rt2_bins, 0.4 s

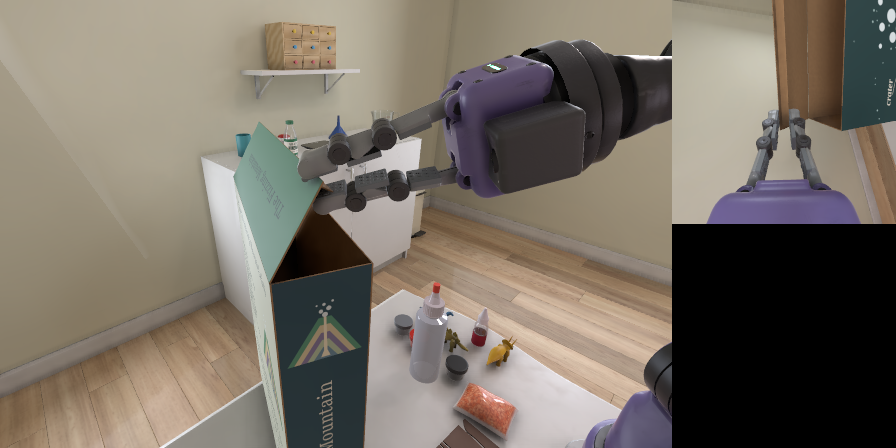R 217 208 375, 68 66 -31, -13 -31 -94, 11. Camera 68 338 439, 67 -61 -43, -67 -74 0

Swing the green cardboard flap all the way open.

0 133 139 134 86 151 134 229
